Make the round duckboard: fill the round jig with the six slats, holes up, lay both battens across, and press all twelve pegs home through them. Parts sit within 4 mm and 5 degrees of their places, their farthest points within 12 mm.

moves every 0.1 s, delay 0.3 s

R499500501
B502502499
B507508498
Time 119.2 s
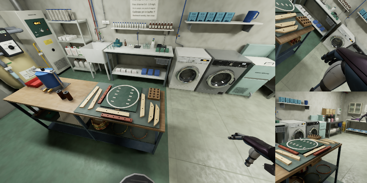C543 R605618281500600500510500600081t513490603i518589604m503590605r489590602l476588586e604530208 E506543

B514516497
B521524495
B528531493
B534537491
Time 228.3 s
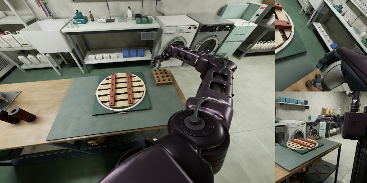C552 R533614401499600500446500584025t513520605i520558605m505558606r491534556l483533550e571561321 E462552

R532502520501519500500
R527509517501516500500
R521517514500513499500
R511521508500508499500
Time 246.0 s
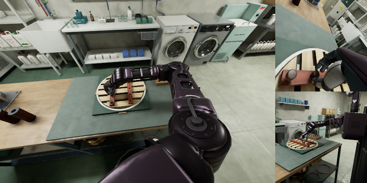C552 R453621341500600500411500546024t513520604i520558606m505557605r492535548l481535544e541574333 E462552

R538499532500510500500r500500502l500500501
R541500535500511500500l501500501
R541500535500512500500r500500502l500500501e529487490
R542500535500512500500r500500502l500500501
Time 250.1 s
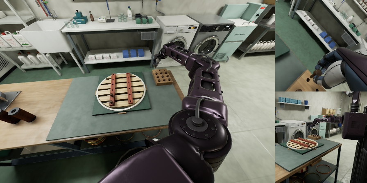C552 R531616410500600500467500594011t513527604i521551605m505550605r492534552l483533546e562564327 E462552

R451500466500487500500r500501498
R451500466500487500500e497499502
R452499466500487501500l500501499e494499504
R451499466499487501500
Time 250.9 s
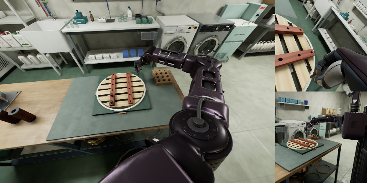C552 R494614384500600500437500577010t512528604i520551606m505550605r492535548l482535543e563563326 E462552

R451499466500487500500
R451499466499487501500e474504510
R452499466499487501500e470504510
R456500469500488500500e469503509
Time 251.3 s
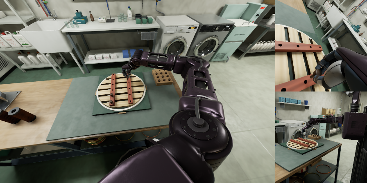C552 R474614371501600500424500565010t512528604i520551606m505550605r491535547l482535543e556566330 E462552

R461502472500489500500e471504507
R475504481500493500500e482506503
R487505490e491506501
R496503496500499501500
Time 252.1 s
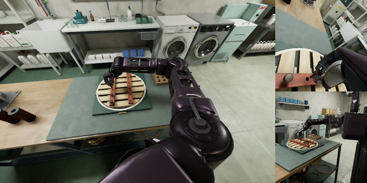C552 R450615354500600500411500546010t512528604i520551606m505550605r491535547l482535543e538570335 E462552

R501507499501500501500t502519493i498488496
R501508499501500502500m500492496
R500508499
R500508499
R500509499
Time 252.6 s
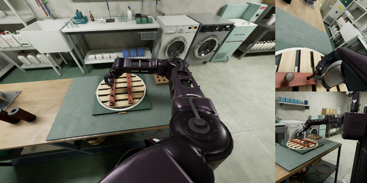C552 R451617354499600500411499546010t512528604i520551606m505550605r491536547l482535543e539571335 E462552

R500509499
R500509499
R499507499
R500506499
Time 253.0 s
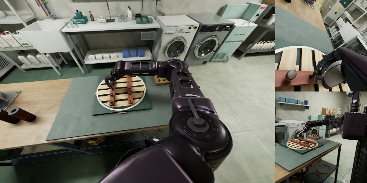C552 R451621354498600500411498546010t512528604i520551606m505550605r491536547l482535543e539572334 E462552

R500505499
hold
hold
hold
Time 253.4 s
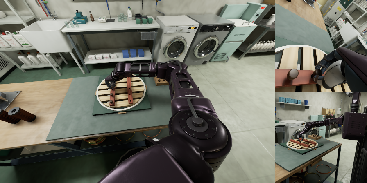C552 R451623354497600501411497546010t512528604i520551606m505550605r491536547l482535543e539574334 E462552

Rt501510497i499494498m500496498
R500500499t500501500i500499500m500499500
Rt500498500i500502500m500502500
R500499499t500496500i500504500m500504500
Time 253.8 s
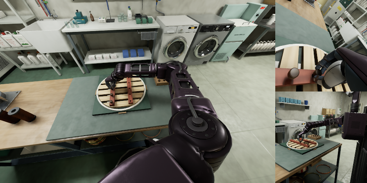C552 R451624354497600501411497546010t512528604i520551606m505550605r491536547l482535543e539574334 E462552

R500494499t500494500i500508500m500507500r500500501l500500501
R500488499t501494500i500507499m500507500r500497503l500498504
R503486501500501500500t501497500i500503499m500504500r500499504l500499503
R508488504500502500500r500499503l501498503
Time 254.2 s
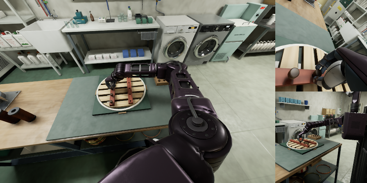C552 R451624354498600500411498546015t512525604i520553606m505552605r491536547l482535543e539574334 E462552

R521493511500506500500i500499500r500500505l501499504
R534497518500509499500
R544499523500511499500r500500504
R547500525500512500500l500500501
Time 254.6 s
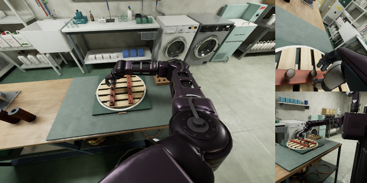C552 R452619355498600500412498547026t513520604i520559605m505558605r492535550l482533546e541572334 E462552

R548500526500513500500
R548500526500513499500e528487489
R548499526500513499500
R549499526500514500500
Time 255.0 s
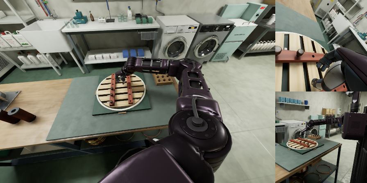C552 R469618364498600500420498560025t513520604i520558605m505558605r492534555l482532549e552569331 E462552

R549500526500513500500
R548500526500513499500
R548499527500513499500
R549500527500513499500
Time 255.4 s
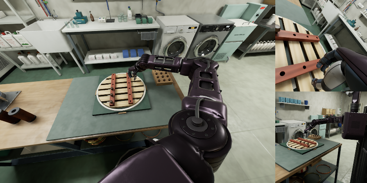C552 R489619375498600500432499574025t513520604i520558605m505558605r492534556l482532550e563565326 E462552

R549500526500513499500
R548500526500513499500
R548501526500513499500
R546505525500513500500
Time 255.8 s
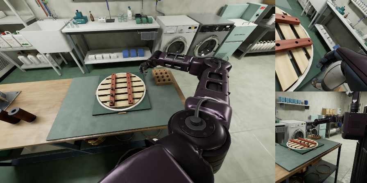C552 R509619387499600500447500585025t513520604i520558605m505558605r492534556l482532550e570562322 E462552

R537515520500510500500
R525525514501507499500
R512527507501504499500
R504522502
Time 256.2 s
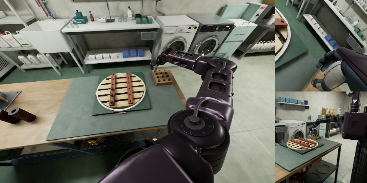C552 R528620398499600500463500593025t513520604i520558605m505558605r492534556l482532550e572562320 E462552

R500512499
hold
hold
R499499499
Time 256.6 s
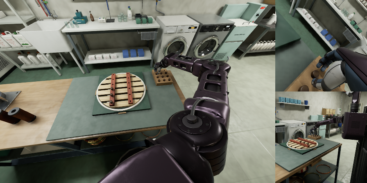C552 R536630402500600500470500595025t513520604i520558605m505558605r492534556l482532550e570565321 E462552

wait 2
R499500499t500505500i500496500m500496500
hold
Ri500496500m500496500
Rt500504500i500496500m500496500
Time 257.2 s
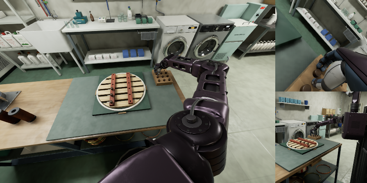C552 R535631402500600500470500595025t513520604i520558605m505558605r492534556l482532550e569566322 E462552

Rt500504500i500496500m500496500
Ri500496500m500496500
Rt500499500i500501500m500496500
R499498499t500503499i499498499m500499499
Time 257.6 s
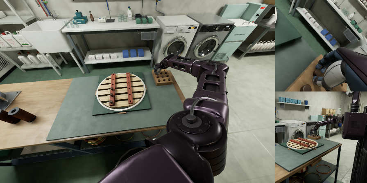C552 R535631402500600500470500595014t513526604i520553605m505553605r492534556l482532550e569566322 E462552

R499490499t501510497i499496498m500498498r500500498l500501499
R499480499t501513496i499494498m500497498l501500498
R499468499t501511497i499495499r500500497l501500498
R496463497500499500500l501500498
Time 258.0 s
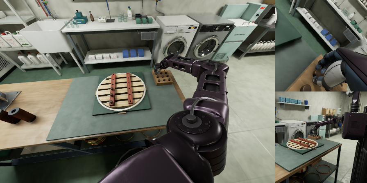C552 R535631402500600500470500595013t513526605i520552605m505550605r492534555l482532550e569566322 E462552

R485467493500496500500i499494498m500496498r500500498l501500498
R471477488500492500500r500500498l500500498
R457488483500489500500t501510497i499493498m500495498r500500498l500500498
R448496480500487500500t501511497r500500498l500500498
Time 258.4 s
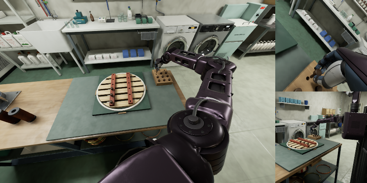C552 R534618401500600500469500595011t513528604i520552605m505551605r492534552l483533547e572562320 E462552

R444500478500486500500r500500498e487503510
R443500477499485500500t502512496r500500498l500501499e484503511
R443499477499485500500t502514496i499493498m500494498r500501498l500501499e482503512
R444500477500485500500t502514495i499492497
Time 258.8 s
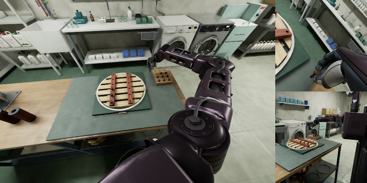C552 R517614394500600501454500589011t512528604i520552605m505551605r492534550l482533545e570562321 E462552

R444499478500486500500l500501499
R444499477500486500500r500501499
R443499477500485500500
R444500477500485501500
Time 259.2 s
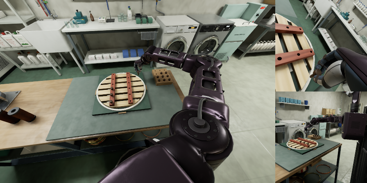C552 R494614385500600500437500577010t513528604i521551605m506551605r492535548l482534544e563563326 E462552

R444499477500486501500
R445499478500486500500
R448500479500486500500
R454501481500488500500
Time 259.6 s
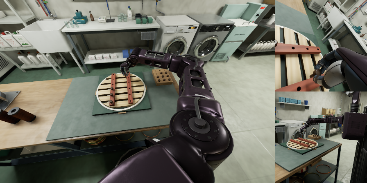C552 R471614376500600500422500563010t513528604i521551605m506551605r492535547l482535543e551566332 E462552

R470503487500492500500
R485505493
R496504497500499501500
hold
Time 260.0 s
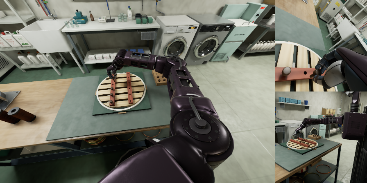C552 R451614368501600500412501548010t513528604i521551605m506551605r492535547l482535543e536569335 E462552

R500500499
hold
hold
R500503499501500500500t503518494i497490497m499492496r499501499l500501500
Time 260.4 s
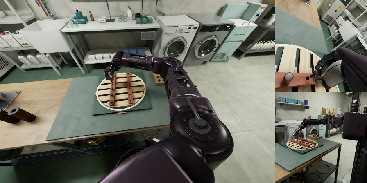C552 R449616368500600500411500546010t513528604i521551605m506551605r492535547l482535543e533570336 E462552

R501506500t504519493m499491496e501499500
R501508500501500501500i498489496
R501507500
R500508498
R500508499
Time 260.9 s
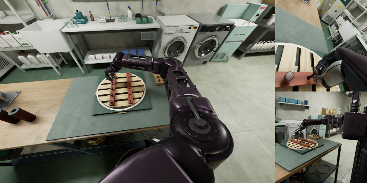C552 R449618368500600500411500546010t513529604i520552606m505550605r491536547l482535543e533571335 E462552

R499509499
R500509499
R500507498
R500506498t501519493m500493497
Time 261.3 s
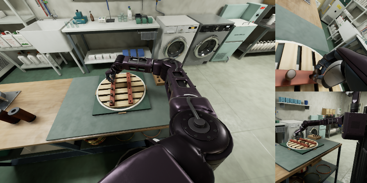C552 R449621368499600501411499546010t514528604i521552605m505549605r491536547l482535543e533572335 E462552

hold
hold
hold
R500500499t501514495i498492497m500494497
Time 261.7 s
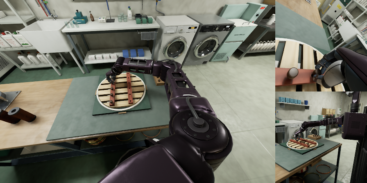C552 R449624368499600501411498546010t514528604i521551605m505549605r491536547l482535543e533573335 E462552

Rt500505498i499497499m500498499
Rt500499500i500501500m500501500
R500498499t500497500i500503500m500503500
R500493499t500495500i500505500m500505500
